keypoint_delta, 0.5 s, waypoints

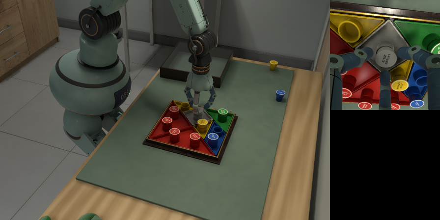R 119 785 1089, 0 100 0, 70 0 -72, 42, tips 0 -29 147, 26 15 146, -24 15 147. Base. Camera 857, 0 59 81, 100 0 0

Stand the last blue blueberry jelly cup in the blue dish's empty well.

R581464532498500502504500496t500497500i501500500m497501500 B500500500
